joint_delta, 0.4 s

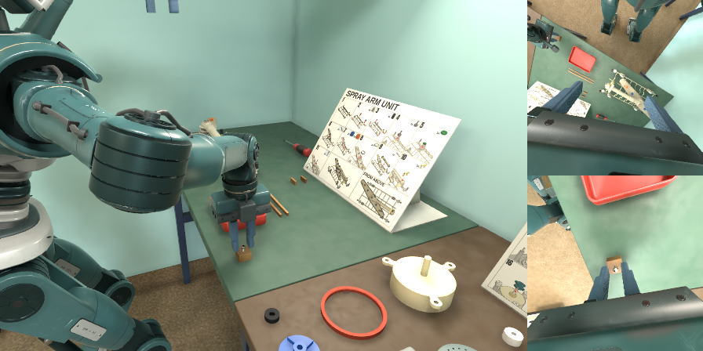R joints 79 89 -100 126 -103 74 -34, 313 -376 39, 1 -1 -100, 96 -29 1, 22. L joints 141 3 -93 66 -42 111 -109, 351 -27 493, 0 2 -100, -1 100 2, 110. Torso joints 389. Base. Camera -30 -855 466, 58 70 -42, 77 -64 0

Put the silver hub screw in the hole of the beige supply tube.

R498499499498499498500478 B500500500
